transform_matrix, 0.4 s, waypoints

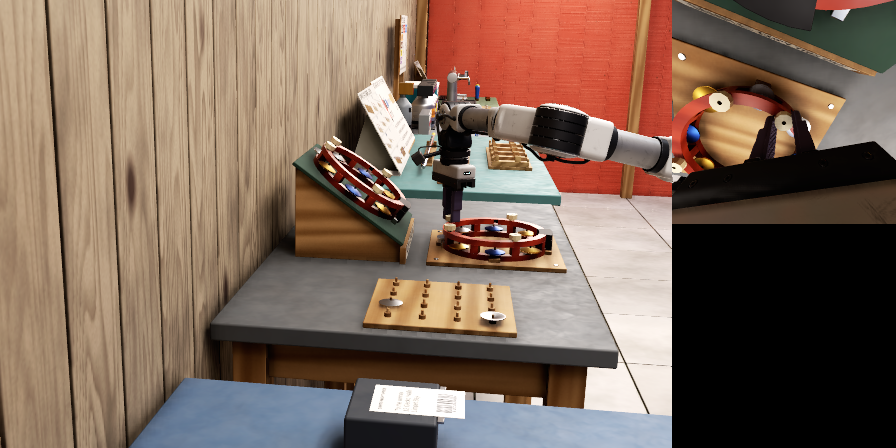R 739 -215 69, 0 -1 -100, 47 -88 1, 22. Base. Camera 844 1645 490, 8 -97 -23, -100 -9 1
matrix: 0.881 0.472 0.001 0.739 0.472 -0.881 -0.008 -0.215 -0.003 0.007 -1.000 0.069; gripper: 0.022
base: 0.000 0.000 0.000

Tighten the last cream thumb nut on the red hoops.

matrix: 0.914 -0.406 0.004 0.739 -0.406 -0.914 -0.008 -0.215 0.007 0.006 -1.000 0.067; gripper: 0.000
